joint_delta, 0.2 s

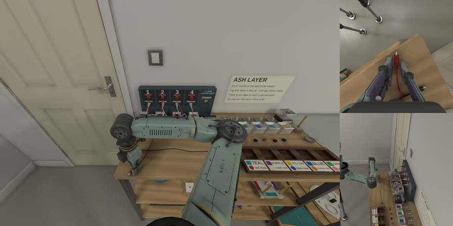R joints 38 92 -82 132 99 -94 -52, 531 170 819, -3 2 -100, 56 83 0, 17. Torso joints 593. Base. Camera 243 1 1338, 81 1 -59, 2 -100 0

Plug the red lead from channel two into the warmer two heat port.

R500500499501499500501483 B500500500
